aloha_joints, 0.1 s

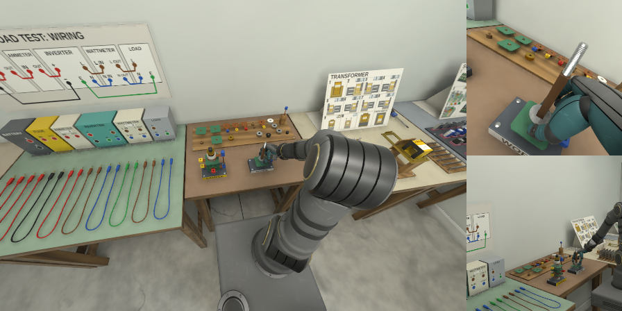R joints 34 4 4 135 69 38 -80, 406 -55 49, -1 40 -92, 100 2 0, 15, tips 12 21 104, 13 59 105, 5 38 52. Torso joints 476. Base. Head -10 52. Camera 13 146 614, 61 -11 -79, -17 -99 0
[0.602, 0.066, 0.069, 2.360, 1.207, 0.670, -1.389, 0.19, 0.012, 0.021, 0.104, 0.013, 0.059, 0.105, 0.005, 0.038, 0.052, 0.476, 0.000, 0.000, 0.000, -0.173, 0.909]

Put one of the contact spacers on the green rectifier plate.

[0.603, 0.079, 0.069, 2.365, 1.227, 0.663, -1.418, 0.00, 0.012, 0.030, 0.102, 0.014, 0.050, 0.103, 0.005, 0.038, 0.052, 0.476, 0.000, 0.000, 0.000, -0.174, 0.909]
